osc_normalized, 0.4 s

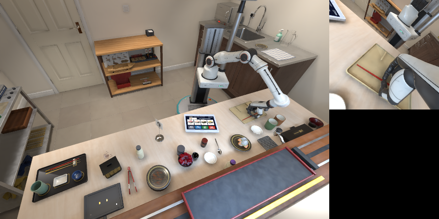R 531 324 4, 8 5 -100, -88 -47 -9, 0, tips 24 55 155, 26 77 157, 10 62 92, -14 58 82, -30 58 74. Base. Camera 1439 -412 985, -70 -3 -72, -5 100 0

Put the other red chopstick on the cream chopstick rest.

[0.013, -0.073, 0.339, -0.036, -0.042, 0.149, 1.00, 0.000, 0.000, 0.000, 0.000, 0.000, 0.000, 0.000, 0.012, -0.004, 0.003, 0.011, -0.010, -0.002, 0.004, -0.006, 0.000, 0.000, 0.000]
